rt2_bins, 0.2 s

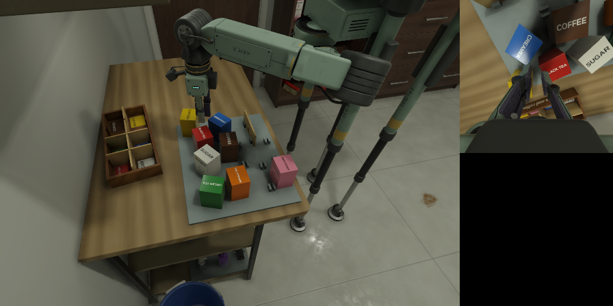R 610 106 923, 1 0 -100, 35 94 0, 19. Base. Camera 681 687 1410, -17 -64 -75, -97 26 1

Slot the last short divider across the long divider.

0 109 133 129 128 128 189 215 128 128 128
